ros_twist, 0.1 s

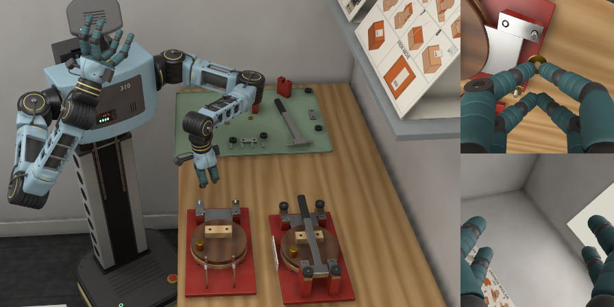R 351 -69 679, -25 60 76, 29 -70 65, 99, tips 19 -58 131, 19 58 131, -19 58 131, -19 -58 131. L 433 141 144, 2 10 -99, -97 24 0, 2, tips 18 9 131, 19 -9 131, -19 -6 131, -19 5 131. Base. Camera 1540 -517 1282, -65 43 -63, 56 83 0

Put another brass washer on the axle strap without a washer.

right_twist: {linear: {x: 0.000, y: 0.000, z: 0.000}, angular: {x: 0.00, y: 0.00, z: 0.00}}
right_gripper: {position: 0.100}
right_thumb: {thumb_x: 0.000, thumb_y: 0.000, thumb_z: 0.000}
right_index: {index_x: 0.000, index_y: 0.000, index_z: 0.000}
right_middle: {middle_x: 0.000, middle_y: 0.000, middle_z: 0.000}
right_ring: {ring_x: 0.000, ring_y: 0.000, ring_z: 0.000}
left_twist: {linear: {x: 0.000, y: -0.007, z: -0.005}, angular: {x: -0.01, y: -0.02, z: -0.04}}
left_gripper: {position: 0.000}
left_thumb: {thumb_x: 0.000, thumb_y: 0.000, thumb_z: 0.000}
left_index: {index_x: 0.000, index_y: 0.000, index_z: 0.000}
left_middle: {middle_x: 0.000, middle_y: 0.000, middle_z: 0.000}
left_ring: {ring_x: 0.000, ring_y: 0.000, ring_z: 0.000}
cmd_vel: {linear: {x: 0.000, y: 0.000}, angular: {z: 0.00}}
